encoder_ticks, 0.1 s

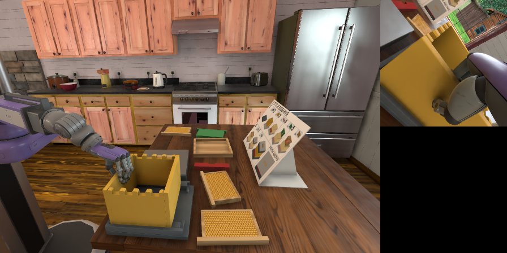R joints 36 91 65 18 -45 -43, 631 -370 115, 15 -26 -95, 98 -8 18, 8, tips 15 33 122, 21 56 121, 4 55 123, -12 55 119, -27 58 108. Torso joints 696. Base. Camera 805 -903 494, 8 93 -37, 99 -10 -3
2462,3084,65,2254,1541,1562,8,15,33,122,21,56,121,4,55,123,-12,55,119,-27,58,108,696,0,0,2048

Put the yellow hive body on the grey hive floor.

2463,3084,64,2254,1540,1562,6,15,32,121,21,57,121,5,56,123,-12,56,119,-27,58,108,696,0,0,2048
